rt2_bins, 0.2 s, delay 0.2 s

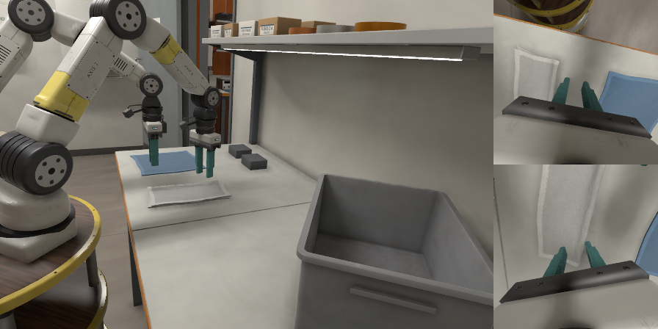R 562 -334 67, 0 0 -100, 36 93 0, 43. L 508 -163 95, 0 0 -100, 72 70 0, 30. Camera -386 -834 473, 89 32 -33, 36 -93 6

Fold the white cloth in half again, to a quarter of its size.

0 115 131 128 128 128 180 141 152 147 139 128 128 128 186
